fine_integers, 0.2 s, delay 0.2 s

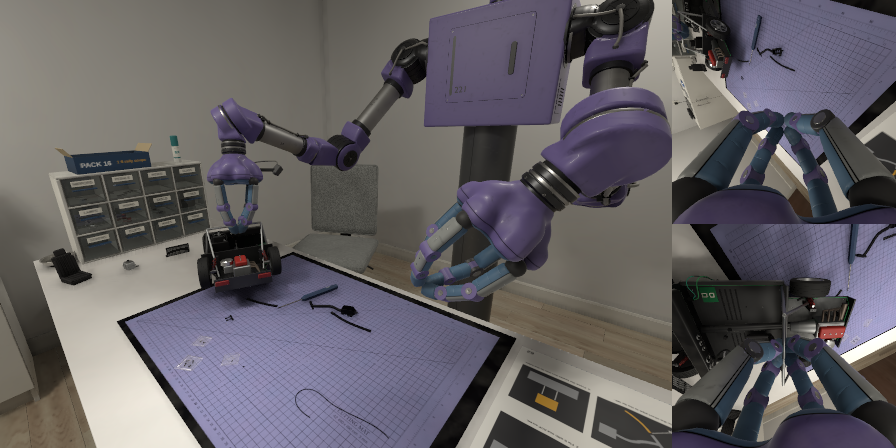R 672 -395 149, 19 17 -97, 94 26 23, 0, tips 0 -9 179, 8 -2 179, -1 8 180, -9 1 180. L 679 120 167, 20 -64 -74, -84 28 -47, 9, tips 0 14 179, 13 0 179, 0 -14 179, -14 0 179. Camera 1080 288 390, -72 -62 -31, -65 76 -3
67216,-39549,14852,18361,24580,3835,0,0,-852,17936,847,-224,17876,-112,755,18006,-936,121,17970,67856,11952,16658,14557,-23736,10375,868,0,1406,17890,1335,23,17884,11,-1422,17869,-1430,-18,17884

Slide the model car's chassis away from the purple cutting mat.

70635,-42056,15446,20694,22229,3992,0,0,1626,16235,-2458,-5,15374,47,-2797,15313,2614,21,15363,67814,11973,16703,14551,-23735,10385,810,0,1387,17936,1333,35,17887,1,-1396,17857,-1436,32,17928
